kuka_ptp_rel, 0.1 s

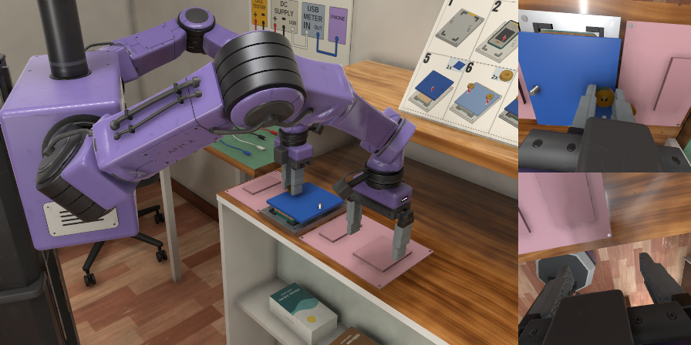R joints 129 26 31 91 -30 -68 28, 548 -213 115, 0 0 -100, 42 -91 0, 94. L joints 107 32 57 99 -57 -77 -80, 500 127 51, 0 0 -100, -31 95 0, 25. Torso joints 699. Base. Camera 154 -894 654, 22 86 -46, 97 -26 -2

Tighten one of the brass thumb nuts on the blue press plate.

R: PTP_REL {A1 -0.12, A2 -0.07, A3 0.00, A4 -0.05, A5 -0.06, A6 0.09, A7 0.00}
L: PTP_REL {A1 -1.92, A2 0.79, A3 2.21, A4 -0.11, A5 -0.94, A6 -1.78, A7 -11.08}
L: GRIP(0.0)
SET_torso({t1 0.8})
